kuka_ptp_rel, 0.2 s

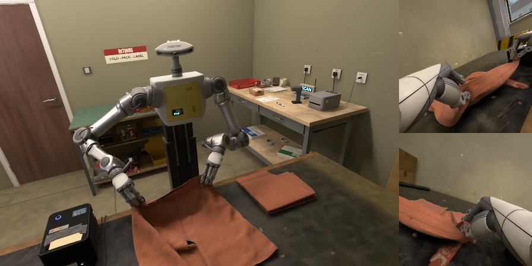R joints -11 63 -19 120 1 -18 76, 544 -365 122, 44 38 -81, 88 -2 47, 0, tips 19 52 132, 27 62 137, 5 58 135, -12 52 132. L joints 18 18 -46 121 5 -53 42, 546 -58 122, 23 -49 -84, -81 38 -45, 0, tips 19 -53 131, 27 -64 137, 6 -58 135, -11 -53 131. Torso joints 805. Base. Camera 1349 -341 768, -86 30 -42, 36 93 -8

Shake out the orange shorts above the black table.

R: PTP_REL {A1 -3.57, A2 -3.45, A3 0.62, A4 -0.88, A5 -2.90, A6 1.79, A7 -2.28}
L: PTP_REL {A1 -5.96, A2 -2.55, A3 -1.52, A4 -0.84, A5 -8.38, A6 2.14, A7 -0.15}
L: SET_thumb({thumb_x 0.0, thumb_y 0.0, thumb_z -1.0})
